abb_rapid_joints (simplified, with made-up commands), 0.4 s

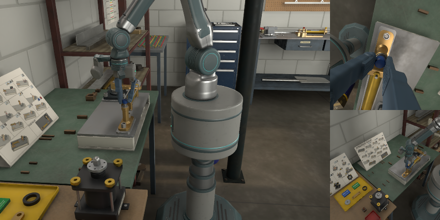R joints -35 12 128 0 40 124, 355 229 1011, 0 -1 -100, 100 2 0, 20. Torso joints 207. Base. Camera 67 1256 1441, 10 -91 -41, -99 -11 0
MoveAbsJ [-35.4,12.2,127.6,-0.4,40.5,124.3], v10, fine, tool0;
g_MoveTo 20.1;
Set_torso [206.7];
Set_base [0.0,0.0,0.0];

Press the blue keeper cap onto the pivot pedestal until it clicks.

MoveAbsJ [-35.5,13.3,128.0,-0.4,38.9,124.3], v20, fine, tool0;
g_MoveTo 0.0;
Set_base [0.0,0.1,0.0];
